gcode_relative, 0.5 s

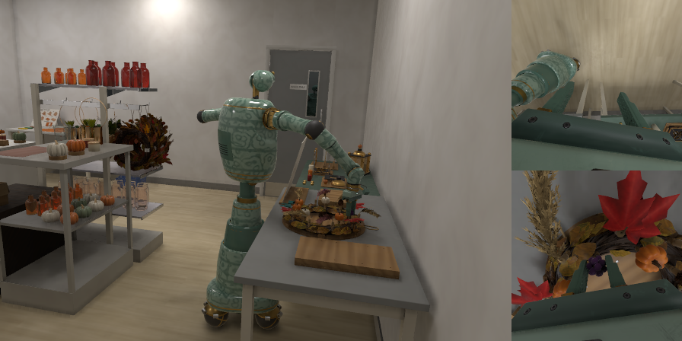R 235 -652 91, 0 0 -100, -96 -27 0, 32. L 195 500 324, 0 0 -100, 83 55 0, 80. Base. Camera -1072 -1949 683, 49 85 -22, 87 -49 4

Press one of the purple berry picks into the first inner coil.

T1 G91 G1 X0.0 Y0.0 Z-12.3 A0.0 B0.0 C0.0 S21.8
